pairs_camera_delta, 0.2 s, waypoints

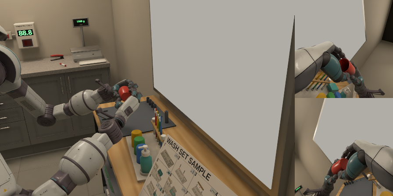R -104 -8 1349, -18 -36 92, 87 -49 -2, 49, tips 21 20 153, 34 90 155, 9 90 155. L -117 -30 1412, 17 34 -92, -87 50 3, 52, tips 22 -21 153, 34 -94 155, 9 -93 154. Base. Camera 762, -5 -93 -36

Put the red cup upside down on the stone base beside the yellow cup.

R: position x=+0 y=+1 z=-1 grip=-17 thumb thumb_x=+1 thumb_y=+17 thumb_z=-2 index index_x=-1 index_y=-8 index_z=-1 middle middle_x=+0 middle_y=-8 middle_z=-2 | L: position x=+0 y=+0 z=+0 rotation rx=+0.2 ry=-0.1 rz=+0.3 grip=-10 thumb thumb_x=+0 thumb_y=-4 thumb_z=-1 index index_x=+0 index_y=+2 index_z=-1 middle middle_x=+0 middle_y=+2 middle_z=+0 | base forward=+0 left=+0 turn_left=+0.0
